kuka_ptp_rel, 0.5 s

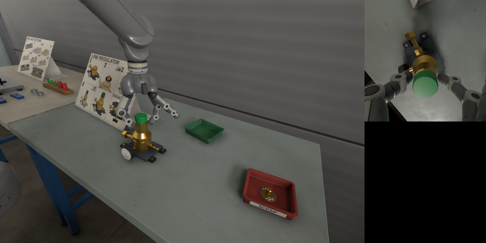R joints 50 16 22 114 -24 60 8, 462 -245 126, 0 0 -100, 66 -75 0, 48, tips 0 -37 176, 30 121 160, 0 35 178, -30 124 157. Torso joints 752. Base. Camera -55 -491 441, 86 16 -49, 21 -98 5

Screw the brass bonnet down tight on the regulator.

PTP_REL {A1 7.49, A2 1.02, A3 8.78, A4 0.14, A5 -3.57, A6 0.29, A7 -52.03}
GRIP(48.6)
SET_index({index_x 0.0, index_y 1.1, index_z -1.4})
